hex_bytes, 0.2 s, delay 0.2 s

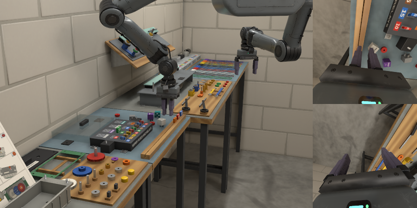R 486 435 2040, 0 100 0, -98 0 -21, 94. L 51 536 1641, 0 100 -1, -94 0 33, 22. Base. Camera 610, 0 29 96, 100 0 0

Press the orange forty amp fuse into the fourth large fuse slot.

8008008008008008000007B07C984C800800800C55800800800
